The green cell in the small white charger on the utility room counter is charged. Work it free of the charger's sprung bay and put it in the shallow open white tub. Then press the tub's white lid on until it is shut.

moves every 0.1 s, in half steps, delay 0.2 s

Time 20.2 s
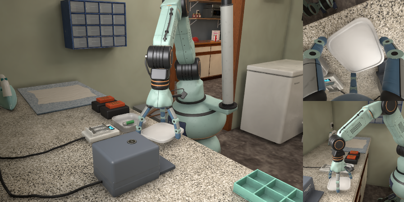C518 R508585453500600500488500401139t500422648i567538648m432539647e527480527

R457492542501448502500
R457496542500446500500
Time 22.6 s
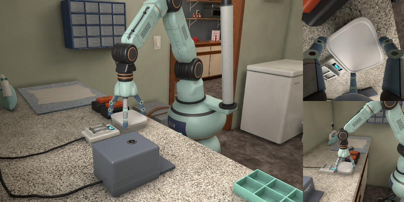C518 R476588484499600501590501456139t500421647i567537648m432538647e519475541

R500514500
R500514500
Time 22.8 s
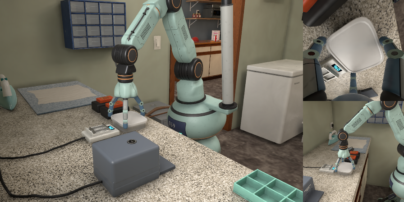C518 R476589484499600501590501456139t500421647i567537648m432538647e518476540

hold
R500508500
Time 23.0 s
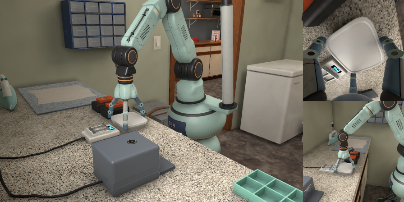C518 R476590484499600500590501456140t500421647i568538648m432538647e518476540

hold
hold
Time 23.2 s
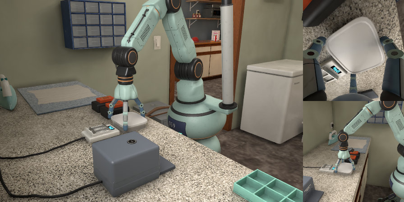C518 R476591484499600500590501456138t500422647i566537648m433538647e518476540

Rt500514504i484491504m516489504
Rt500525505i469483504m530481505
Rt500533504i459477502m540475502
R500506500t500533504m540474502
R500510500
R500514500
R500518500t500533504
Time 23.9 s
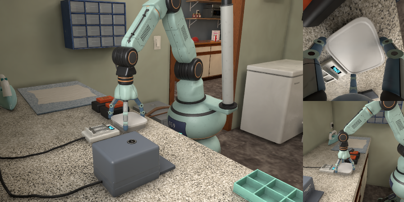C518 R476591484499600500590501456136t500423647i565537648m433538647e518476540

R500522500
R500522500t500532504i459478502m542476502
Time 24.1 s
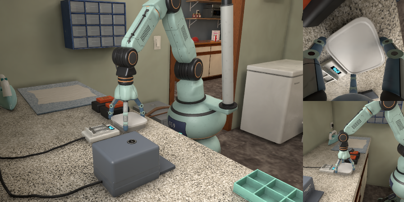C518 R476591484499600500590501456137t500422647i565537648m433538647e518476539

hold
R500516500
R500506500
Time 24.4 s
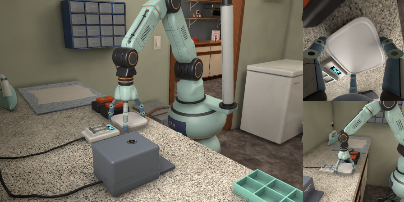C518 R476591484499600500590501456136t500423647i565537648m434538647e518476539

R500498500
R500490500
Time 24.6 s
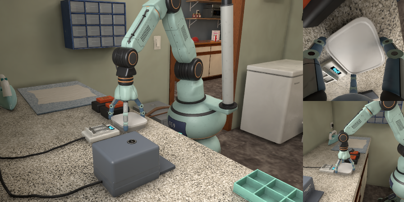C518 R476591484499600500590501456136t500423647i565537648m434538647e518476539

R500488500
hold
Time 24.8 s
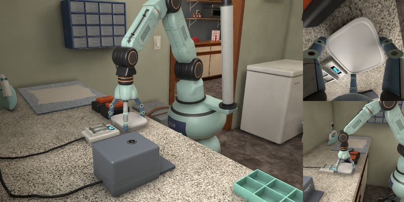C518 R476590484499600501590501456136t500423647i565537648m434538647e518476540

hold
hold
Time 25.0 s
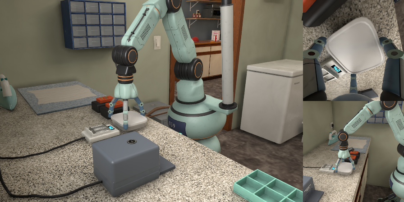C518 R476589484499600501590501456136t500422647i565537648m434538647e518476540

R500504500
R500508500
R500508500
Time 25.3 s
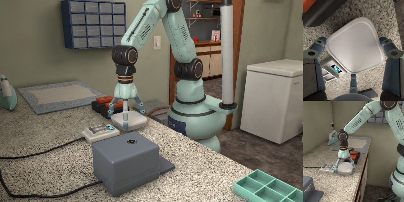C518 R476590484499600501590501456136t500422647i565537648m434538647e518476540

R500506500
hold
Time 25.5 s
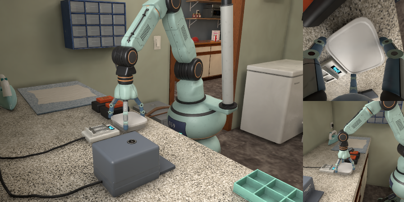C518 R476591484499600501590501456136t500423647i565537648m434538647e518476540

hold
Rt500530504i466481504m535480505
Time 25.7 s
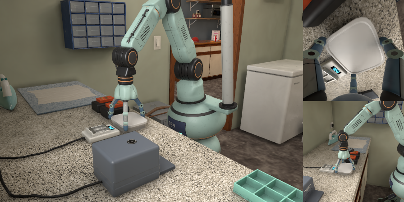C518 R476591484499600501590501456136t500423647i565537648m434538647e518476540

Rt500517503i474486504m527484505
Rt500508503i490495504m511493504
Rt500499501i502502500m499500501
Rt500498500i505504498m496502499
Rt500497499
hold
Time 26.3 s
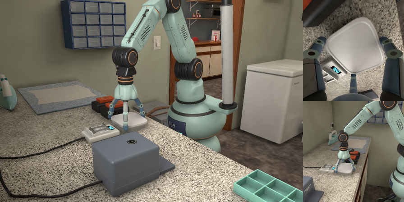C518 R476591484499600500590501456142t500420647i568538648m431539647e518476540

Ri502501500
hold
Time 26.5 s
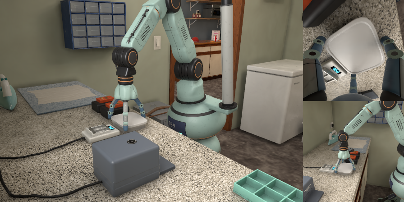C518 R476591484499600501590501456142t500419647i570540647m429540647e518476540

R500492500
R500478500
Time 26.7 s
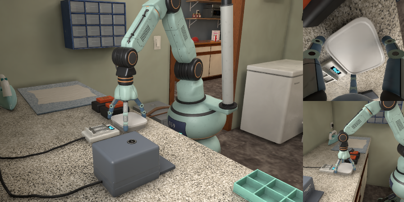C518 R476591484499600501590501456142t500418646i572541646m429541646e518476539

R500464500498500501500i499500500
R500454500495500504500
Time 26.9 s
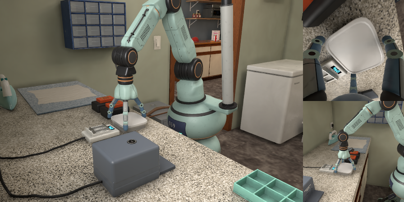C518 R476589484499600501590501456142t500418646i572541647m429541646e519475540

R500448500491500508500
R501446502485500513500
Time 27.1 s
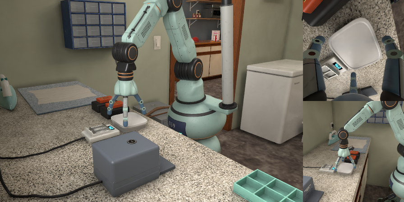C518 R476582484497600498590502456142t500418646i571541647m429541646e521474543

R501444502479500518500
R500442500476500521500
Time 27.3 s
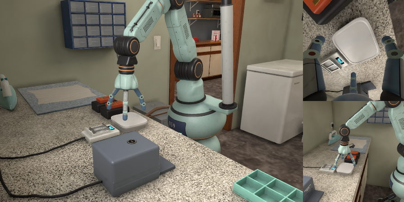C518 R476578484493600493590503456142t500418646i571541647m429541646e525470548

R499440496471500522500
R496444493471500522500
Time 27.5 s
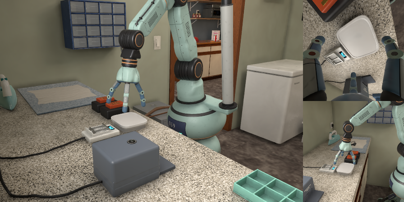C518 R476571484485598484589506455142t500418646i571541647m429541646e530467555

R495448494473500524500
R493452492473500524500
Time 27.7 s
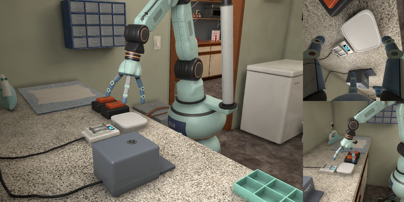C518 R475563482475592471588510454142t500418646i571541647m429541646e535465561

R493456492473500521500
R495460494476500518500
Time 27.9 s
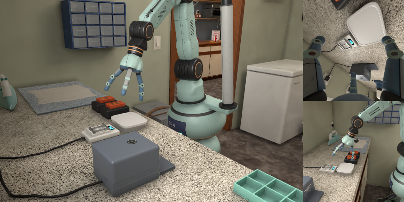C518 R475559482469588464588512453142t500418646i571541647m429541646e539464566

R496468495483500514500
R497476497486500512500
